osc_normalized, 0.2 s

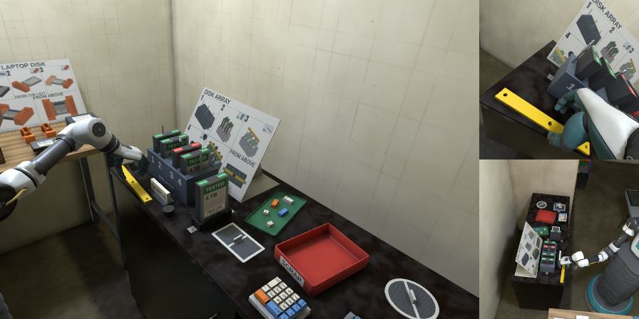R 568 -256 42, 1 -1 -100, 84 -55 1, 44, tips 15 18 125, 24 76 125, 7 78 126, -10 40 66, -22 39 59. Base. Camera -205 -880 638, 84 26 -48, 32 -94 6

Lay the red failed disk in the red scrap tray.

[-0.012, -0.129, 0.247, -0.057, -0.148, 0.015, -0.96, 0.006, -0.105, -0.006, 0.000, 0.104, -0.002, -0.002, 0.113, -0.006, 0.000, 0.000, 0.000, 0.000, 0.000, 0.000, 0.000, 0.000, 0.000]
